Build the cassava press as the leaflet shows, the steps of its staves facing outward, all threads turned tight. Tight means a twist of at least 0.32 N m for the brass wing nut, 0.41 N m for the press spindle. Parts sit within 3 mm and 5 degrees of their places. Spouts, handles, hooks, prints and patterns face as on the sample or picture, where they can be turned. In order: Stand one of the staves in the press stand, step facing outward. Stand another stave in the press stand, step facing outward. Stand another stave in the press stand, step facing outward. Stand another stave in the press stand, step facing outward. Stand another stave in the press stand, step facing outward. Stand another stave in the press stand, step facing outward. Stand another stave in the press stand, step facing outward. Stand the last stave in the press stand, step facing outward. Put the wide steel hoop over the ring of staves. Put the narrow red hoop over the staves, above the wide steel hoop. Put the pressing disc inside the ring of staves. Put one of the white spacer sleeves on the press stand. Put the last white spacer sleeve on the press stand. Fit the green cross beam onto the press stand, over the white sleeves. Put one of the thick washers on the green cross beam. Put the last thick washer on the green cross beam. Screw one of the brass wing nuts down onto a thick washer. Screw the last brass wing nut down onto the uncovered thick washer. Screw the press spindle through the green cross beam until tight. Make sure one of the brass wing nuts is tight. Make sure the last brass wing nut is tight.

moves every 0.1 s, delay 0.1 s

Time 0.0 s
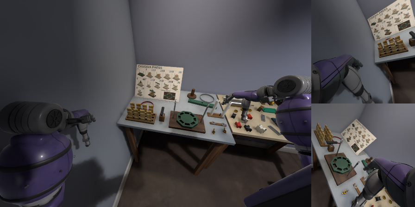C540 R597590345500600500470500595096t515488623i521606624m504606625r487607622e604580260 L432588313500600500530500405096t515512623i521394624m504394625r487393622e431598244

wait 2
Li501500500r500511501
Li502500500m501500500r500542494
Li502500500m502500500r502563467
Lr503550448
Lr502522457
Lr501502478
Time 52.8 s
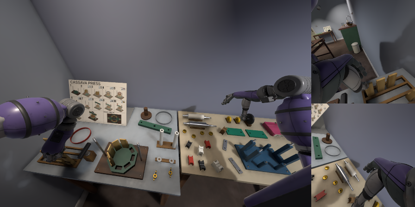C540 R597590345500600500470500595096t515488623i521606624m504606625r487607622e604580260 L389616304463593504511500599018t515469625i524437625m506437626r490460566e398539265

L498503501
hold
hold
hold
L500504500
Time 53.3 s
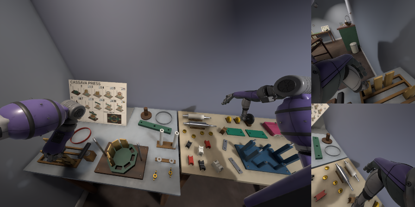C540 R597590345500600500470500595096t515488623i521606624m504606625r487607622e604579260 L388617304463593504511500599018t515469625i524437625m506437626r490460566e398540265

L500509500
L500514500
L500515500t500496500i500503500m500504500
L500513500t500494500i500505500m500506500
L500509501t500494500i500506500m500506500
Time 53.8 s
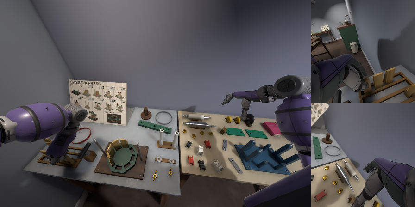C540 R597590345500600500470500595096t515488623i521606624m504606625r487607622e604580260 L388623304463593504511500599014t515468625i524438626m506439626r490460566e400543266

L500505500t500495500i500506500m500506500
Lt500495500i500506500m500506500
Lt500499500i500503500m500502499
L500500500t500498499i500501499
Lr500500499
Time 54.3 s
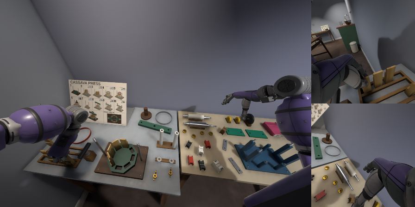C540 R597590345500600500470500595096t515488623i521606624m504606625r487607622e604580260 L388625304463593504511500599005t515465625i524445626m507444626r490460566e400544266

hold
L500499500
L500493500
L500485500
L501471500500497501500
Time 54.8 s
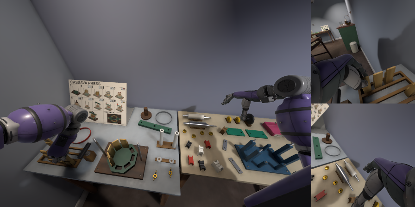C540 R597590345500600500470500595096t515488623i521606624m504606625r487607622e604580260 L388621304463593504511500599005t515464625i524444625m507444626r490460565e399543266

L504458499500493500500e493477497
L509449497500482500500e496472499
L516447495500472500500e499472501
L527451491500465500500e498481499
L536461487499462499500e495489494
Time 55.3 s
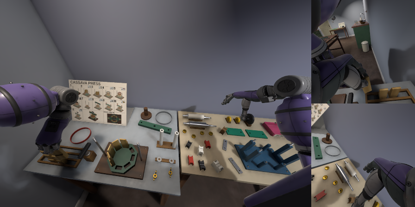C540 R597590345500600500470500595096t515488623i521606624m504606625r487607622e604579260 L394599302463593494481499598005t515464625i524444625m507444626r490460565e397532265

L544476483499461499500e492495491
L550489482499462500500e490500488
L553496485500462500500e489502487
L555500491500461499500e490503487
L556501499500460499500e493504491
